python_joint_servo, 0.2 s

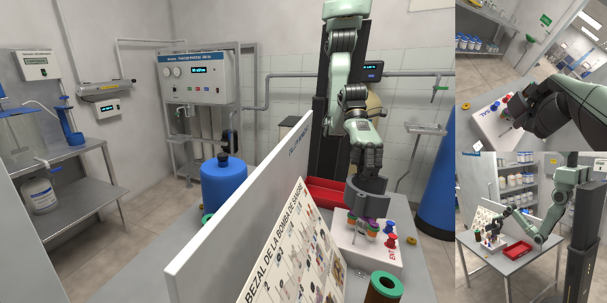R joints -11 17 114 4 -87 -6, 651 149 232, 14 3 -99, 94 31 14, 26, tips 20 34 148, 30 79 150, 8 79 150, -13 52 68. Torso joints 705. Base. Camera 1381 85 576, -80 -46 -38, -47 88 -5
arm.servo_j([-0.196, 0.304, 1.996, 0.075, -1.516, -0.101])
arm.gripper.move(0.026)
arm.move_thumb(0.020, 0.034, 0.148)
arm.move_index(0.030, 0.079, 0.150)
arm.move_middle(0.008, 0.079, 0.150)
arm.move_ring(-0.013, 0.052, 0.068)
torso.move(0.705)
base.move(0.000, 0.000, 0.000)

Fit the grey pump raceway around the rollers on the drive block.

arm.servo_j([-0.198, 0.289, 1.991, 0.075, -1.494, -0.098])
arm.gripper.move(0.011)
arm.move_thumb(0.025, 0.074, 0.131)
arm.move_index(0.028, 0.056, 0.142)
arm.move_middle(0.007, 0.061, 0.141)
